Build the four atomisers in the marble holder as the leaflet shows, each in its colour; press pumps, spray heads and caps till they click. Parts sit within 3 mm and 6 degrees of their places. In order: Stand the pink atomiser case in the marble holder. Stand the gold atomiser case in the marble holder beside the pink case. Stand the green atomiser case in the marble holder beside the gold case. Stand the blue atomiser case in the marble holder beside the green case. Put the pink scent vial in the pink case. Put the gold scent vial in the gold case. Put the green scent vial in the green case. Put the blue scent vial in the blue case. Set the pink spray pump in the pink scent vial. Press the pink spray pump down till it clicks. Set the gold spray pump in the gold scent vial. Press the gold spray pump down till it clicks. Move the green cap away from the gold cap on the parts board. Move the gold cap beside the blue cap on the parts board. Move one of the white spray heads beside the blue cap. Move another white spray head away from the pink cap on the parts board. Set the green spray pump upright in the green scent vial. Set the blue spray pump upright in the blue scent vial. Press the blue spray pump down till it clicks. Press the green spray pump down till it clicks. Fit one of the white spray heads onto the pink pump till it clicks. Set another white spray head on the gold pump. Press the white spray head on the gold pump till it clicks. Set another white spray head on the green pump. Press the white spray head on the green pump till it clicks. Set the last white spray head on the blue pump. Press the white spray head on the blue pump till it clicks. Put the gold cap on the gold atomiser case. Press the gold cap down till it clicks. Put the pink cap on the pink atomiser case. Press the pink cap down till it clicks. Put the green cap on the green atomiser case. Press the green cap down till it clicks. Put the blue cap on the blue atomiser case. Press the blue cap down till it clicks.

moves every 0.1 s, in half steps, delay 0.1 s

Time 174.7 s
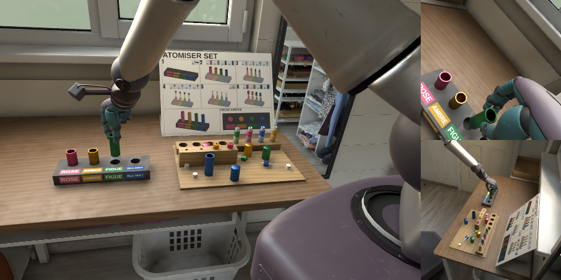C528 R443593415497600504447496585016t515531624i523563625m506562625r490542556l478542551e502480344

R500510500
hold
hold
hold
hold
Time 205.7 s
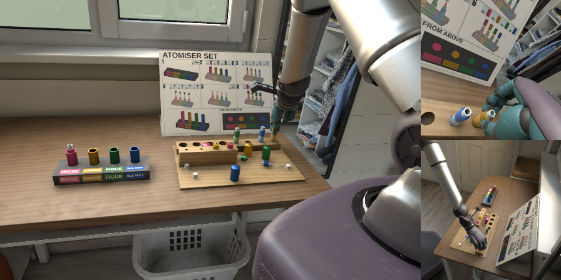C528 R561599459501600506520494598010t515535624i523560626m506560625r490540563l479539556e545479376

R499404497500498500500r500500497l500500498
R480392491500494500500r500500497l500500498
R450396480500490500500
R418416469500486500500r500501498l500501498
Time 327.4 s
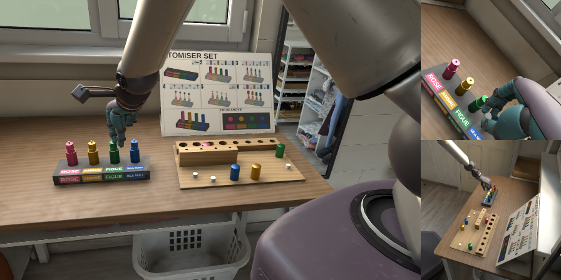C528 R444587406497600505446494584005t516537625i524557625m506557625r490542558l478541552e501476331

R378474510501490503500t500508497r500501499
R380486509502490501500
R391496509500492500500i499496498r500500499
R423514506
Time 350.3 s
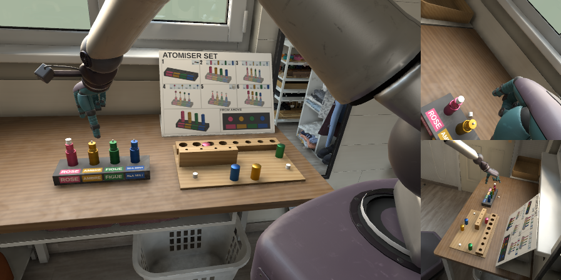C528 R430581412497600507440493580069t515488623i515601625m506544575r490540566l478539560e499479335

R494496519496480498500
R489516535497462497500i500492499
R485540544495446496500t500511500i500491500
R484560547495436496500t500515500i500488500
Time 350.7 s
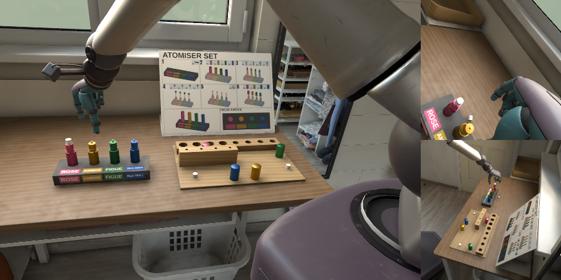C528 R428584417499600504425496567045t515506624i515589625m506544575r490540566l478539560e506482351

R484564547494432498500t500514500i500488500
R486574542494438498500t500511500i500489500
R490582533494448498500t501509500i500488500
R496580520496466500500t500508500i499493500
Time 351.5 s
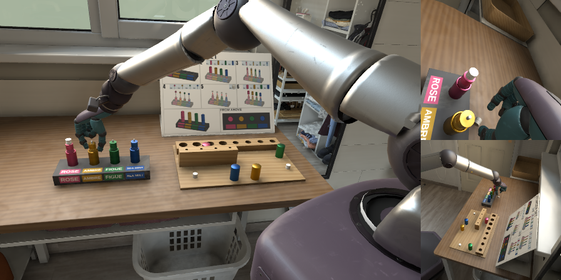C528 R425606425500600499404500527015t515525624i515567626m506544574r490540566l478539560e517512378

Rt500503500i500496499m500500499r500499500l501500500
Rt500508498i501491498m500500498r500500498l500500498
R503500499t499496501i499506501m500500502r500500501l500500501
R503510499502500501500i499506501
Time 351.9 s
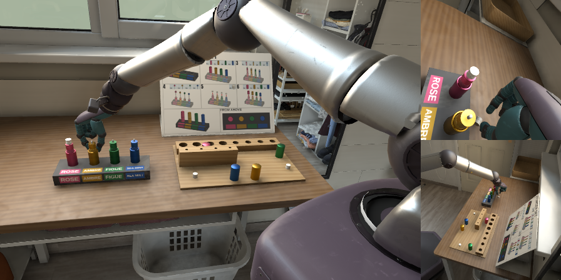C528 R425606425500600500404500527004t515532623i516559624m506544572r490540565l479539558e517512378

R503522499
R503534499
R503538499
R503532499
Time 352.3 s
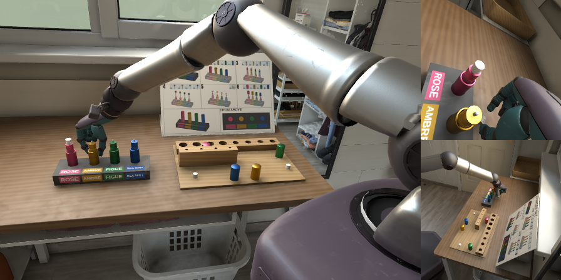C528 R425612425500600500404500527013t514527624i515566625m506544574r490540566l479539560e516515378

R503522499
R503512499
hold
hold
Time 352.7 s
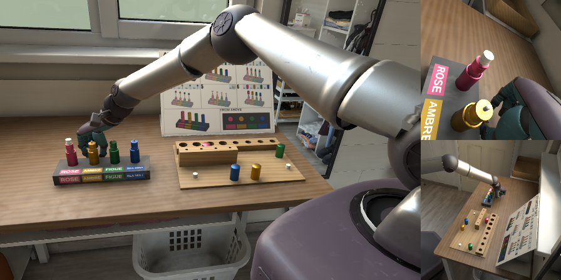C528 R425615425500600500404500527013t514527624i515566625m506544574r490540566l479539560e516518379

hold
R503488499
R503478499
R503466499
R503460499
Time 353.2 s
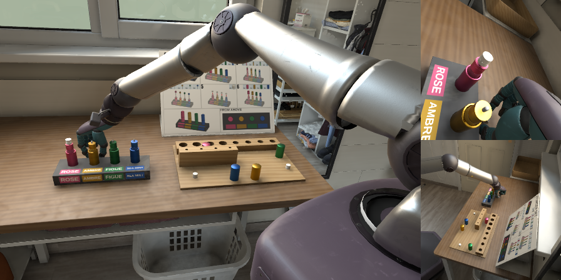C528 R425613425500600500404500527013t514527624i515566625m506544574r490540566l479539560e516516378

R503460499
R503466499
hold
R503490499
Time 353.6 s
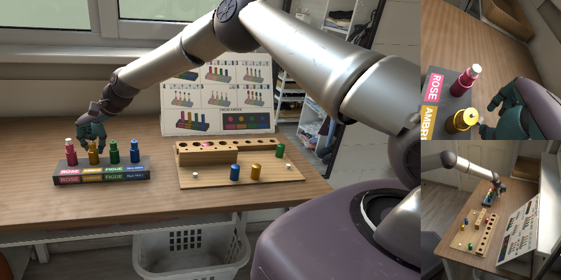C528 R425607425500600500404500527013t514527624i515566625m506544574r490540566l479539560e517511378

hold
hold
hold
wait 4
R503510499
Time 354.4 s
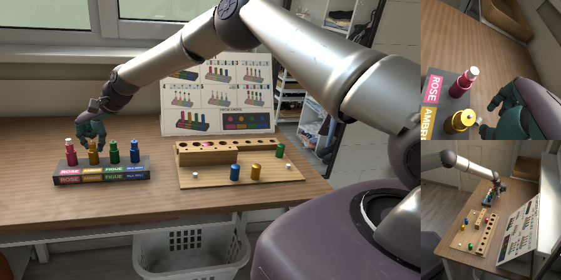C528 R425606425500600500404500527013t514527624i515566625m506544574r490540566l479539560e517511378

R503524499500502500500
R503536499
R503538499
R503532499
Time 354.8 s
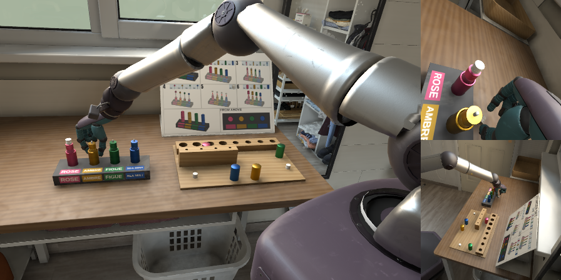C528 R425612425500600500404500528013t514527624i515566625m506544574r490540566l479539560e516515378

R502522501
hold
hold
R503498499
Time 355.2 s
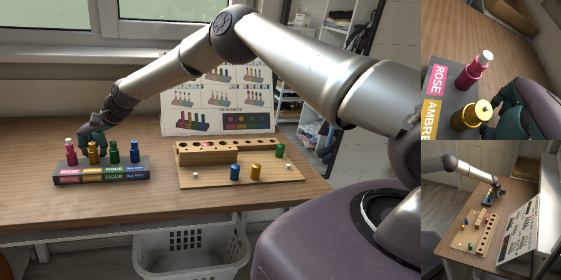C528 R425615426500600500404500528013t514527624i515566625m506544574r490540566l479539560e515518378

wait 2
R503498499t500505500i500497500
hold
Ri500497500
Rt500504500i500496500
Rt500503500
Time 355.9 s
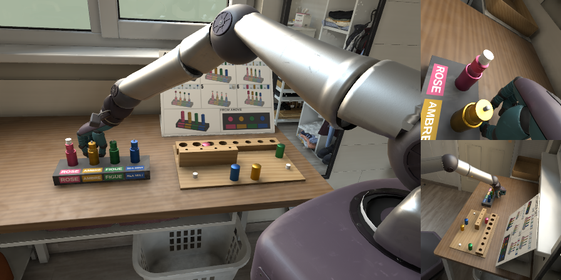C528 R425615426500600500404500528007t515532624i515563625m506544574r490540566l479539560e515518378

Rt500503500i500496500
Rt500504500i500496500
Ri500498500
Rt501503499i501497499m500500499
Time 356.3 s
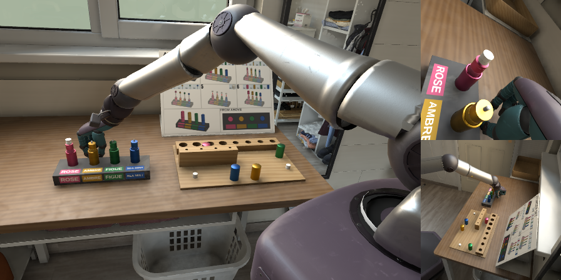C528 R425615426500600500404500528002t515534625i515560626m506544574r490540566l479539560e515518378

Rt501507497i501493497m500500497r500500497l500500497
R503496499l501500497
R509478500t501508498i501493498m500500497r500500497
R523458501500502500500m500500497r500500497l501501498
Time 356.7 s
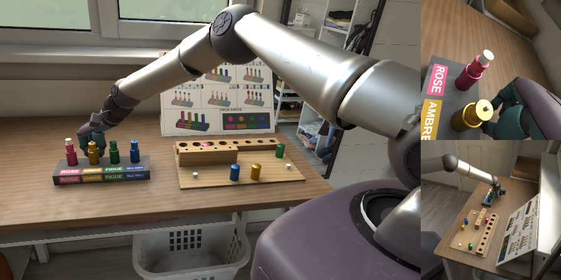C528 R425615425500600500404500528001t515535624i516559625m506544572r490540563l479539557e516517379

R557444505500506500500m500500497l500500498
R591442507500510500500m500500497r500500497l500500498
R618448510500514500500t501507498m500500497r500500497l500500498
R627454509500514500500
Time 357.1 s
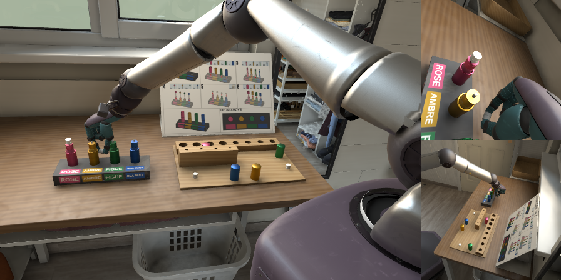C528 R436605427500600501405500532001t515536624i516559625m506544568r490540560l479539555e526502380

R631462509498516499500m500500497r500501498l500501498
R633466510498516499500
R635472511498516499500
R635474511500518500500m500501498r499501499l500501499
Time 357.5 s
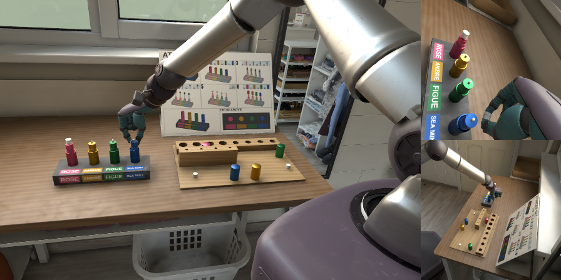C528 R459599429500600500409500541001t515536624i516559625m507544565r490541558l479541553e543489381

R636478509500518500500
R636480509500518500500
R636484509498518499500r500501499
R635486511498518499500
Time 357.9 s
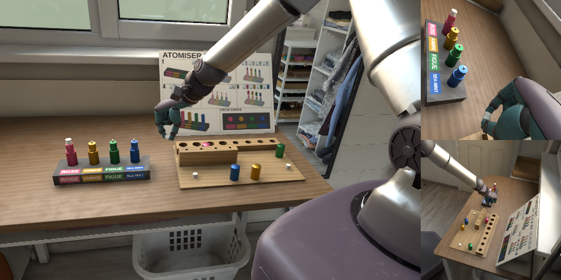C528 R484595430500600500414500551001t515536624i516559625m507545564r490542557l478541552e560481379

R635490511500518500500
R635494511500518500500
R636500509500518500500
R634508508498516499500
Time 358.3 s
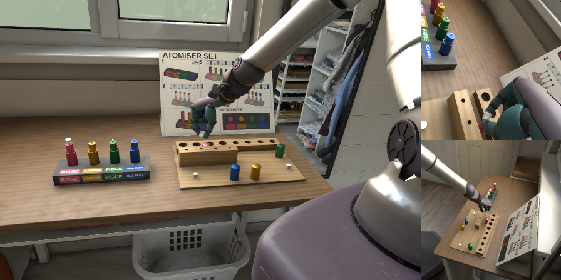C528 R508594433500600500421500561001t515536624i516559625m507545564r490542557l478541552e578478375

R634520508498516499500
R627532509500514500500
R610554508500514500500
R585572506500512500500
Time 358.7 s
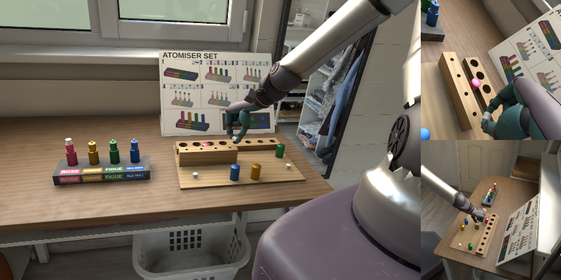C528 R532598435500600500427500568001t515536624i516559625m507545564r490542557l478541552e594482373

R551576503
R524562500501504498500
R505536498
hold
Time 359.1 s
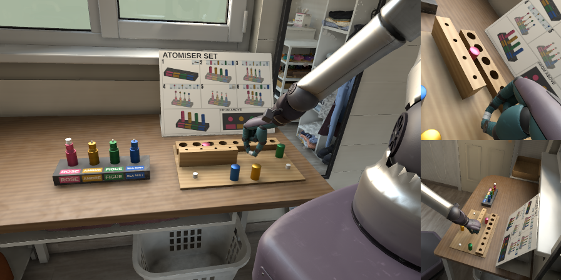C528 R541610435500600500430500572001t515536624i516559625m507545564r490542557l478541552e599490376

hold
hold
R501498498
hold
R499500497
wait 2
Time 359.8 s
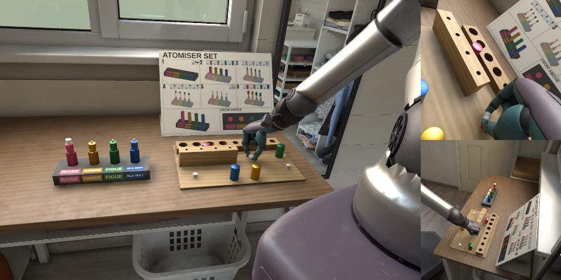C528 R540612435500600500430500572001t515536624i516559625m507545564r490542557l478541552e599491377

R499502497
R499504497
hold
R500502500
hold
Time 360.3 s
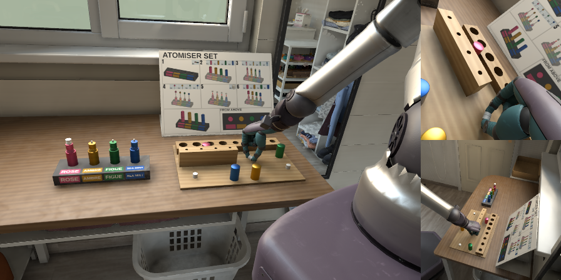C528 R540612435500600500430500572001t515536624i516559625m507545564r490542557l478541552e599491377

R501500498
hold
hold
Rt501503499i500497499
Rt500501500i500499500
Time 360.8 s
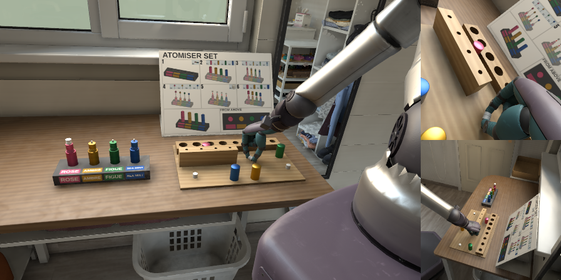C528 R540613435500600500430500572002t515536624i516559625m507545564r490542557l478541552e599491377

R501496498t500498500i500502500
Rt500496500i500504500
Ri500504500
Rt500496500m500500501
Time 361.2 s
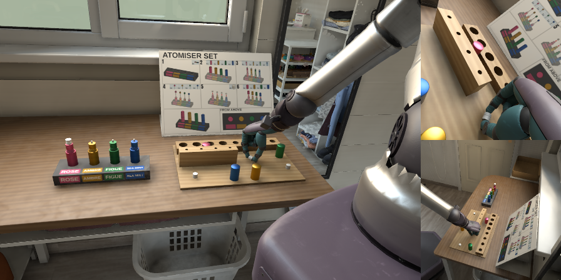C528 R541612435500600500430500572007t515532624i516563625m507545564r490542557l478541552e599491377

Rm500500502r500500503l501498503
Rt500498500i499501500m500498505r500499504
Rm500499504r500499503l501497504
Rm500499507r500497504l500499505
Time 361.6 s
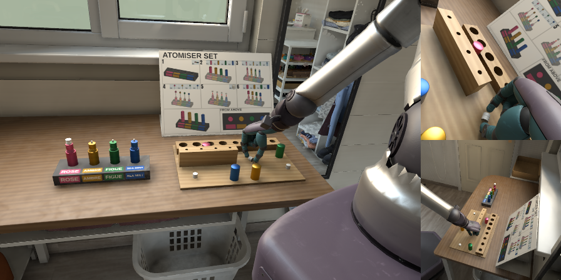C528 R541612435500600500430500572010t515530624i515565625m507544568r490541560l479539555e599491377

R498496499r500498504
Rm500500505
R499492497r500500502
R501488498
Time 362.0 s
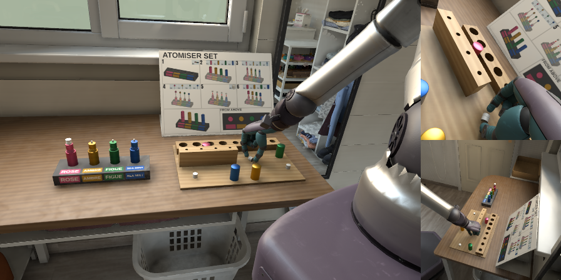C528 R540612435500600500430500572010t515529624i515565625m507543573r490539564l478539559e598491377

R501486498r500501501
R501490498r500501501l500500501
Rr500501501
hold
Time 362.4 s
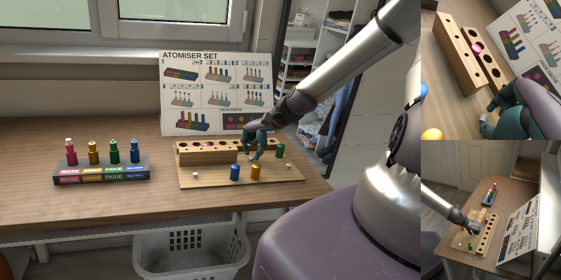C528 R540610435500600500430500572010t515529624i515565625m507543574r490540566l478539560e598490376

hold
R501490498501508503500t500497500i500502500
R501482498500518504500
R501478498499536506500
R501480498500552509500
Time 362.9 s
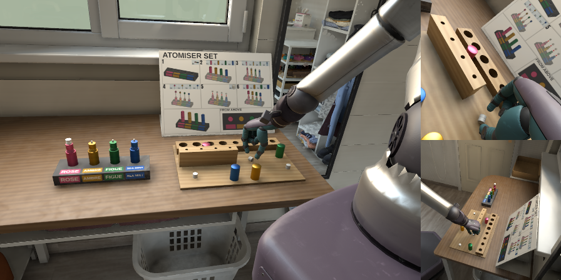C528 R541608435498600500438499579013t514527624i515567625m507544574r490540566l478539560e596486375

R500484496502562510500
R502484496502566510500
R503484497502568510500
R503484497502568510500
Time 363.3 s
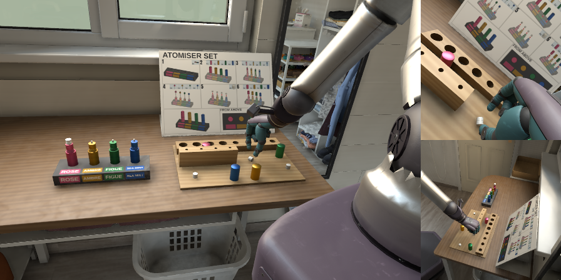C528 R540605435492600503474495596014t514526624i515567625m507544574r490540566l478539560e584479375

R503486497502568512500
R502486496502568512500
R504486495500568511500
R502486494500568509500e427486492
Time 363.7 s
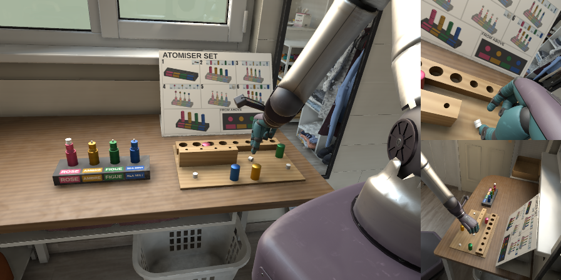C528 R541603435486599508517494598014t514526624i515567625m507544574r490540566l478539560e570474374

R502486494500568509500
R503490493502568510500
R504498495502566512500
R504508495500562509500
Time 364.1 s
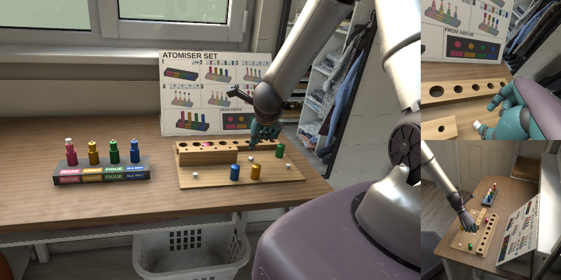C528 R541601435485598516557496582014t514526624i515567625m507544574r490540566l478539560e560473373

R502516496499548506500
R500518496500532504500
hold
R503506499
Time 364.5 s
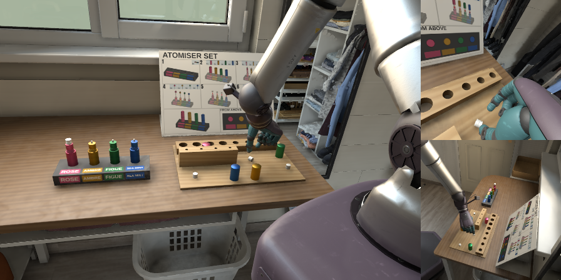C528 R541604434485597519574498567014t514526624i515567625m507544574r490540566l478539560e556476375

hold
R501500498
hold
R501500498
R497510501499498502500
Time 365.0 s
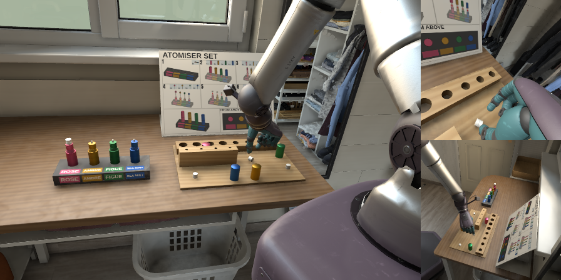C528 R541604434485597519574498567014t514526624i515567625m507544574r490540566l478539560e556476375

R497522503497498503500
R497534501
R500538500
R501534498
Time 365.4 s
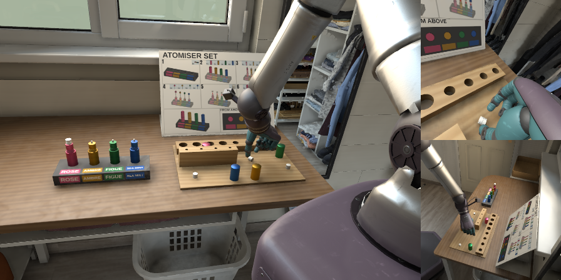C528 R541610435484597517574500567014t514526624i515567625m507544574r490540566l478539560e556480378

R500522500
R501512498
hold
hold
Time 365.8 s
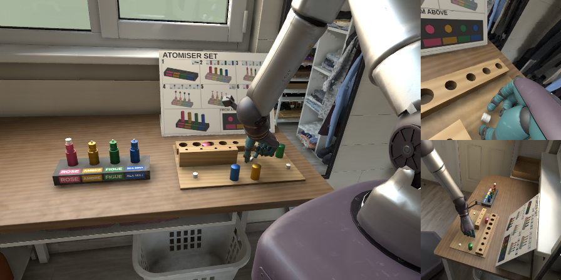C528 R541613435484597517574500567014t514526624i515567625m507544574r490540566l478539560e555483380

hold
Rt500505500i500495500
hold
Rt500505500i500495500
Rt501504500i501495500
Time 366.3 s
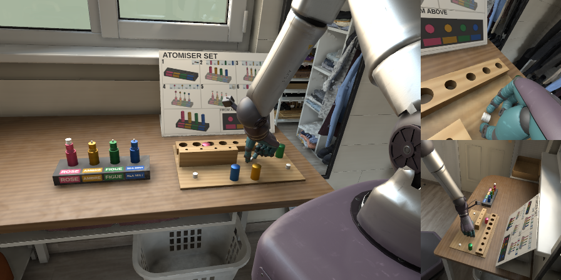C528 R541613435484597517574500567007t515531624i515562625m507544574r490540566l478539560e555483380

Rt501504500i501495500
Rt500504500i500495500
Rt500504500i500495500
Rt500502499i500496499l501500499
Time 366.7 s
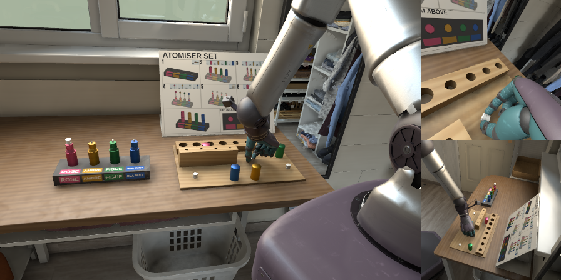C528 R541613435484597517574500567002t515534625i516558626m507544574r490540566l478539560e555483380

Rt501506498i502492497m500500498r500500498l501501498
Rt501507497m500500497r500500497l501500497
R501498498t501510497i502492497m500500497l501500497
R500488500502494496500i501492498m500500497r500500497l501500497
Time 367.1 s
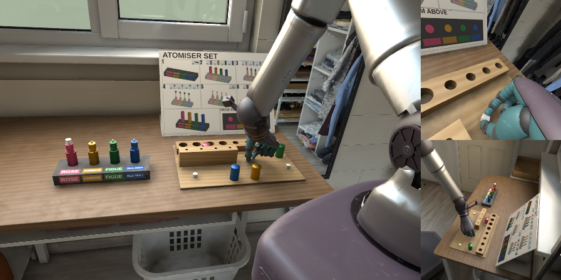C528 R541613435484597517574500567001t515534624i517557625m507544571r490540563l479539557e555483380

R500478500504488491500t501509498m500500497r500500497
R498474499504472480500t501508498m500500497l500500498
R498478499506460470500i501491497m500500497r500500497l500500498
R500484500508450462500
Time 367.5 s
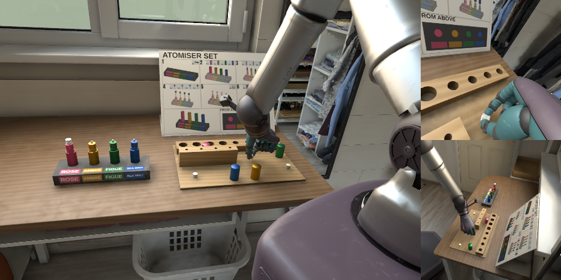C528 R541609435492598518563491577000t515535624i516557626m507544568r490540560l479539554e553480378

R500488500509446458500m500500497r500501498l500501498e479504498
R502490501511444459500e482506501
R503492499511444459500e484506502
R504494500509444458500m500501498r499501499l500501499
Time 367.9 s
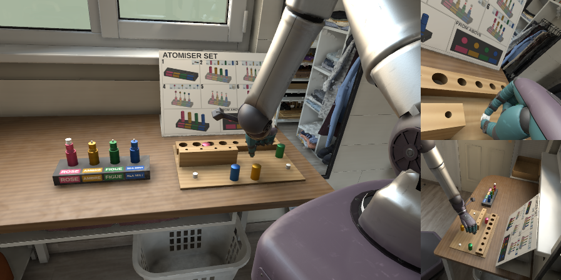C528 R541607435510596524528474592000t515535624i516557626m507544565r490541558l479540553e549481377

R504496500509446458500
R506496501509446458500
R508498501509446458500r500501499
R508500501510444461500
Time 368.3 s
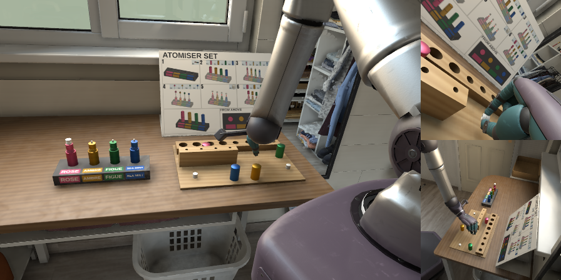C528 R543606436525590536488466593001t515535624i516557626m507545563r490542557l478541552e546482377

R506502501509444460500
R509504500509444460500
R509504500509444458500
R509508500511446459500
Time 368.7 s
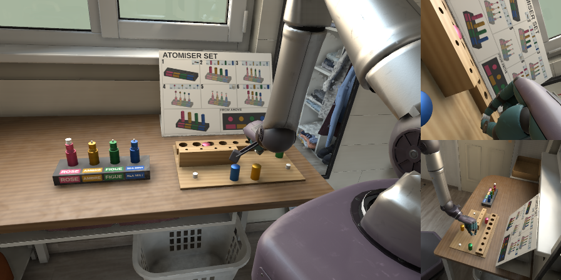C528 R544607437532580551448470580001t515535624i516557626m507545563r490542557l478541552e545485379

R509510500509446458500
R507512499509444458500
R508510497509444460500e500520511
R508514497509446460500
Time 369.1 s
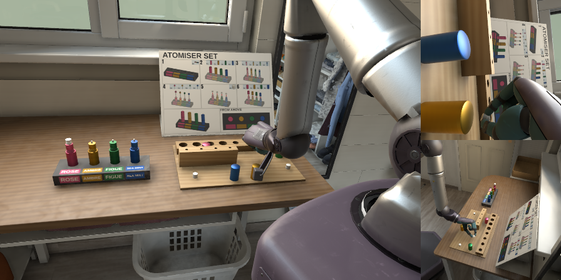C528 R546608438531568567418484555001t515535624i516557626m507545563r490542557l478541552e543489381

R508514497509452465500
R505516498508462473500
R503516499504474482500
R503512499
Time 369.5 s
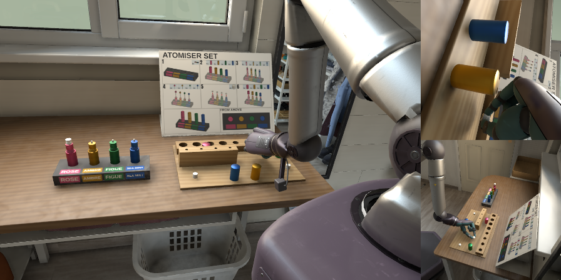C528 R546611438525559577405499532001t515535624i516557626m507545563r490542557l478541552e542493382

R501506498
hold
hold
R501502498
R501504498
